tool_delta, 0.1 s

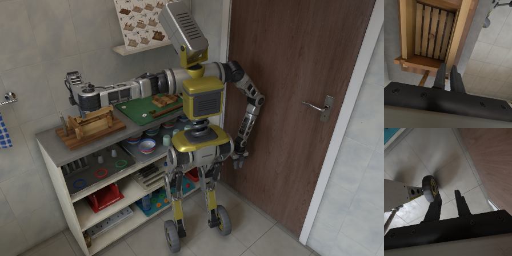R 305 1277 1476, 0 100 0, 93 0 35, 30. L -572 769 1297, 0 100 0, 65 0 -76, 11. Base. Camera 1743, 0 55 84, 100 0 0

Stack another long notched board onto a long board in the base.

R500500500500500500500 L482500504500499500489 B500500500
